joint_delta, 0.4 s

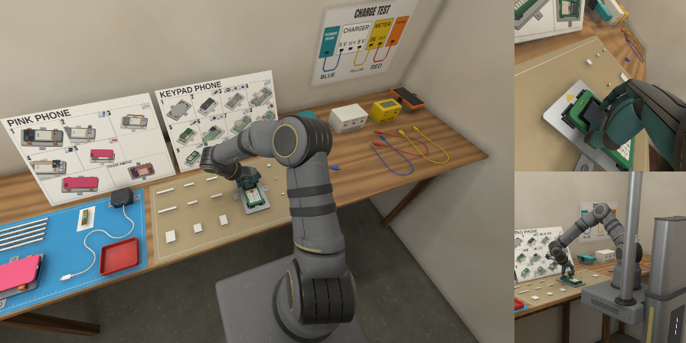R joints 17 48 40 102 112 -75 -32, 471 5 21, 1 0 -100, 0 -100 0, 12, tips 14 22 89, 15 55 90, 5 37 62. Torso joints 528. Base. Camera 10 134 692, 59 -21 -78, -33 -94 0

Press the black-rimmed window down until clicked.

R501498501499503498495501t500501500i499503503m500500501
